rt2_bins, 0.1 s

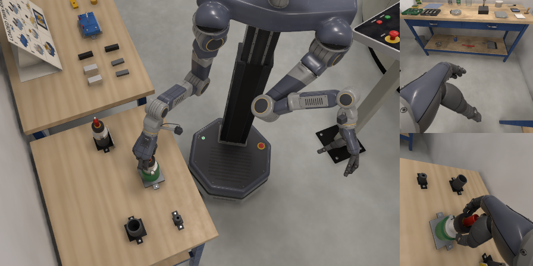R 437 -381 974, 0 -1 -100, 96 -29 0, 55, tips 15 12 124, 24 81 126, 7 82 125, -10 40 66, -21 40 59. L 424 287 1154, 40 -38 -83, -56 -82 10, 96, tips 15 12 123, 21 -106 124, 4 -106 125, -13 -107 122, -28 -104 102. Base. Camera 1043 -180 2366, -48 -1 -88, -13 99 6

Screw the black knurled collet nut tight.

0 128 128 128 128 128 166 110 128 128 128 128 128 128 128 128 128 128 128 128 128 128 128 128 128 128 128 128 128 0 128 128 128 128 128 128 128 128 128 128 128 128 128 128 128 128 128 128
